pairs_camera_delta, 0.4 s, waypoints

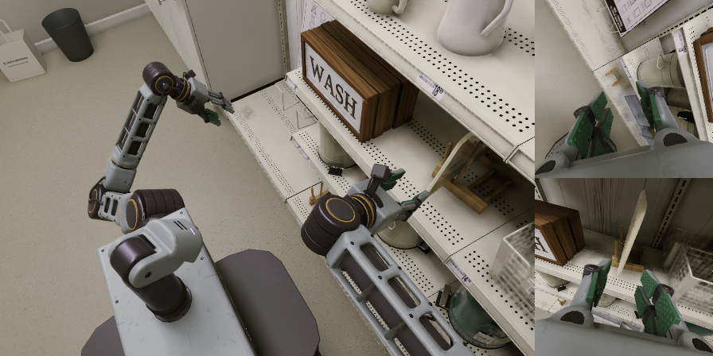R 266 26 771, 73 -21 65, 58 69 -43, 50. L -144 -206 1230, 63 26 73, 72 -56 -42, 50. Camera 1596, -11 -58 -80

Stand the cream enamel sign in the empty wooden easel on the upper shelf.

R: position x=+1 y=-1 z=+1 rotation rx=-0.4 ry=+0.3 rz=+0.5 | L: position x=+1 y=+0 z=+1 rotation rx=+0.0 ry=-0.1 rz=+0.0
